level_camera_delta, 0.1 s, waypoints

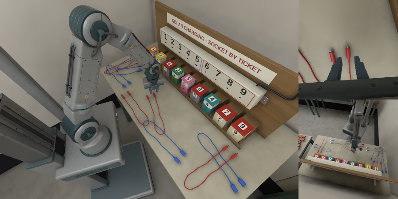R -47 728 602, -2 100 9, 97 0 22, 27. Base. Camera 784, -8 80 59, 99 10 0

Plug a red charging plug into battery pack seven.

R499512501500499500500 B501500500
